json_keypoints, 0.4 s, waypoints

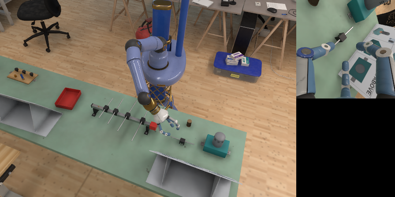R 670 124 115, 22 66 -72, 94 7 35, 54, tips 0 -35 147, 30 18 146, -31 17 147. Base. Camera 1473 52 1249, -67 -6 -74, -10 100 1
{"arm": {"points": [644.4, 44.9, 200.6, 635.7, 121.8, 101.8, 704.9, 126.9, 127.3], "thumb": [0.0, -35.2, 146.5], "index": [29.8, 17.5, 146.2], "middle": [-30.5, 17.3, 146.8]}, "base": [0.0, 0.0, 0.000]}

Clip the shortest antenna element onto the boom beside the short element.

{"arm": {"points": [665.8, 109.1, 123.2, 654.3, 185.5, 24.2, 723.4, 193.4, 50.0], "thumb": [0.0, -35.1, 146.5], "index": [30.2, 16.7, 146.5], "middle": [-30.4, 17.4, 146.9]}, "base": [0.0, -0.1, 0.000]}
